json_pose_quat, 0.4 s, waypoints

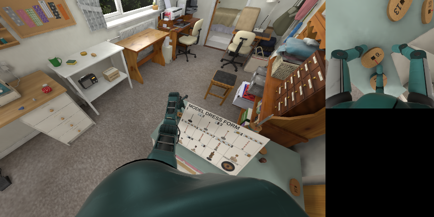R 498 -379 807, -32 -26 -91, -91 37 21, 66, tips 0 -42 152, 36 21 152, -36 21 152. Base. Head -24 52. Camera 98 -31 1532, 56 -25 -79, -41 -91 0
{"arm": {"position": [0.498, -0.379, 0.807], "rotation": [0.209, 0.562, -0.800, 0.017], "gripper": 0.066, "thumb": [0.000, -0.042, 0.152], "index": [0.036, 0.021, 0.152], "middle": [-0.036, 0.021, 0.152]}, "base": [0.000, 0.000, 0.000], "head": [-0.421, 0.910]}

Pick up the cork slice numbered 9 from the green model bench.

{"arm": {"position": [0.496, -0.380, 0.803], "rotation": [0.209, 0.562, -0.800, 0.018], "gripper": 0.064, "thumb": [0.000, -0.039, 0.152], "index": [0.034, 0.019, 0.152], "middle": [-0.034, 0.019, 0.152]}}
